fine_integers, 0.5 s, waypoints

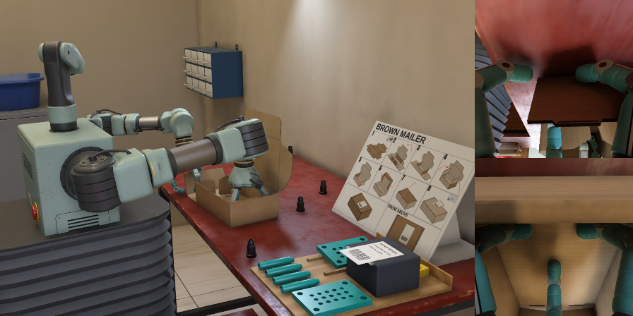R 528 50 8, 0 0 -100, -86 51 0, 56, tips 0 -36 137, 31 19 137, -31 19 137. L 468 308 13, 0 -30 -95, 89 44 -14, 54, tips 0 35 135, 30 -17 136, -30 -17 136. Base. Camera -209 -1326 604, 45 86 -26, 88 -47 -3
52791,5005,805,-15503,27276,-3,5647,0,-3603,13712,3114,1860,13732,-3123,1872,13744,46810,30849,1315,15328,25266,-3920,5359,0,3537,13528,2968,-1725,13553,-3020,-1706,13575,0,0,0

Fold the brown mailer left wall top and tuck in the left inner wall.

52690,5006,-882,-15549,27283,-49,6606,0,-3618,13857,3614,2360,14132,-3821,1872,14047,45368,28959,4812,18241,20265,-1989,5907,0,3602,13683,3278,-1909,14022,-3314,-1881,13984,-1,-8,1
